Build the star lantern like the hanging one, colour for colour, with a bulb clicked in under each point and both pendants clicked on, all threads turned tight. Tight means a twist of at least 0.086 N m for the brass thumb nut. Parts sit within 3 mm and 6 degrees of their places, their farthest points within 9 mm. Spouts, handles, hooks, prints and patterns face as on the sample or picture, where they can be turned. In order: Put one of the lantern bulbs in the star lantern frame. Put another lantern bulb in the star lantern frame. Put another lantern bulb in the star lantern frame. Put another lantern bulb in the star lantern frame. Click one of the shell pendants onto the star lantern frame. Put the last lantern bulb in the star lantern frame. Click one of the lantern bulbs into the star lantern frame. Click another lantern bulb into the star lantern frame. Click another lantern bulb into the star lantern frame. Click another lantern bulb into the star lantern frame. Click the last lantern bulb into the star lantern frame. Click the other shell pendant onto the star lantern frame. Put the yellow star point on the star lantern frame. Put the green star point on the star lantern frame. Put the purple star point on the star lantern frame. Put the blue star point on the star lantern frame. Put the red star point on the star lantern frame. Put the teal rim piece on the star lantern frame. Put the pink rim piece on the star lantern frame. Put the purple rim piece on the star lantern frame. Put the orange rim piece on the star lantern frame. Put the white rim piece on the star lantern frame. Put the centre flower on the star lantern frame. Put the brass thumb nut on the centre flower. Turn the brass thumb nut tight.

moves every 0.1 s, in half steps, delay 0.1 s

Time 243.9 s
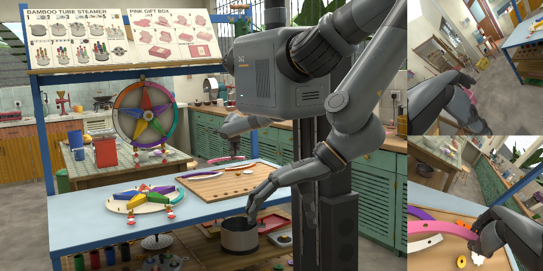C510 R525611723500600500515500599015t516531623i525561625m506562624r487542557e568542623 L532571428480598502598520491096t517513622i529394623m506393625r482393621e609456437

R405502453498516499500t504520493r500501500e455528497
R405500453498516499500e452526500
R404500452500516500500e446528499
R406502451500516500500e440530497
R406500451500516500500e435526500
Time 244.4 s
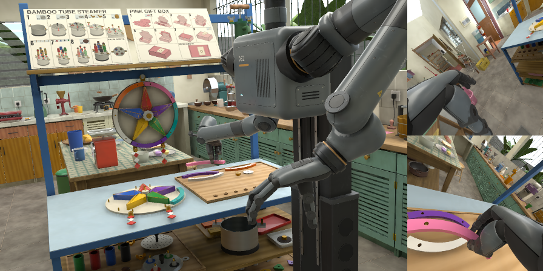C510 R499611709500600500530500595014t517531623i525562625m506562624r486543556e556551622 L532572428480598502598520491096t517513622i529394623m506393625r482393621e609456436

R406500451500516500500
R406502451498516499500
R404500452498516499500
R405500453500516500500
R405500453500516500500
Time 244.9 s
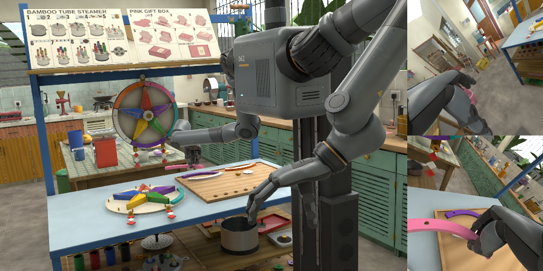C510 R473611696500600500545500590014t517531623i525562625m506562624r486543557e536557621 L533571428480598502598520491096t517513622i529394623m506393625r482393621e609456437

R408504452500516500500t502519494e417502492
R418516459499514502500e423498492
R435532466499512502500e433496488
R459546477500508500500e451498490
R478554489
